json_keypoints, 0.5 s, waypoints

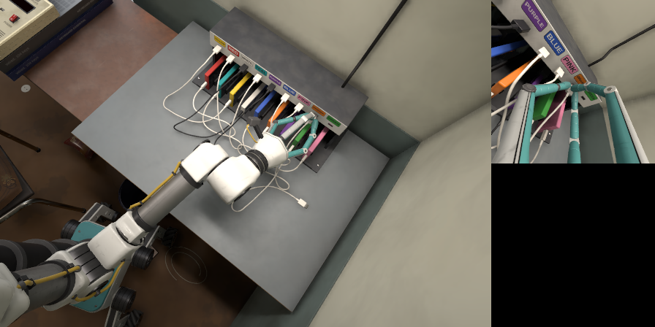R 588 -560 151, 86 -44 -24, -30 -84 46, 5, tips 0 -12 198, 0 1 194, -10 10 199. Base. Camera 180 -464 841, 32 3 -95, 33 -94 8
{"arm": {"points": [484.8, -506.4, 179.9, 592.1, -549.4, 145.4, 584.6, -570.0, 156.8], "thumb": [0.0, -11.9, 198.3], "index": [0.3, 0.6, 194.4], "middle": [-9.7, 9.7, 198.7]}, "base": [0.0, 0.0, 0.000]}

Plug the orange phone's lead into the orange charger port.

{"arm": {"points": [486.4, -523.5, 198.2, 592.3, -554.2, 149.8, 589.4, -571.8, 158.9], "thumb": [0.0, -3.0, 195.6], "index": [0.0, 0.3, 194.4], "middle": [3.0, -1.2, 193.5]}, "base": [0.0, 0.1, 0.000]}
